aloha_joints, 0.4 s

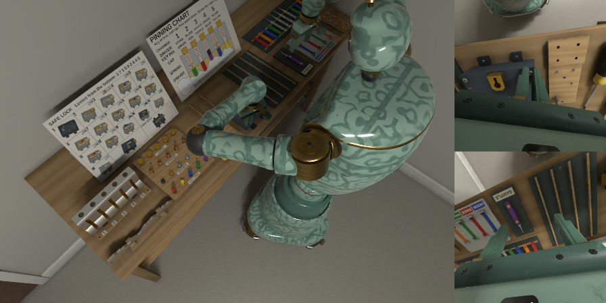R joints 119 69 -118 126 -116 97 -144, 370 -306 1048, 0 0 -100, 17 99 0, 83. L joints 78 26 -98 116 101 -101 102, 345 65 917, 0 0 -100, 37 93 0, 7. Torso joints 377. Base. Camera 28 653 1950, 25 -37 -89, -78 -63 4
[1.361, 0.451, -1.702, 2.033, 1.758, -1.763, 1.789, 0.06, 2.076, 1.196, -2.052, 2.205, -2.021, 1.694, -2.516, 0.75, 0.377, 0.000, 0.000, 0.000]

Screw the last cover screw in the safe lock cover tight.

[1.295, 0.456, -1.634, 2.026, 1.763, -1.837, 0.822, 0.00, 2.073, 1.196, -2.052, 2.204, -2.022, 1.692, -2.515, 0.75, 0.378, 0.000, 0.000, 0.000]
